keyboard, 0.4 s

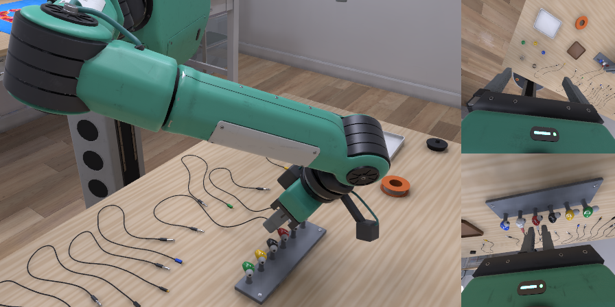R 74 470 567, -43 84 34, -62 0 -79, 15. L 233 189 957, 0 100 0, -31 0 -95, 110. Camera 525, 0 52 86, 100 0 0

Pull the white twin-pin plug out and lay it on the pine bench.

R> a2 r1 w1 x15
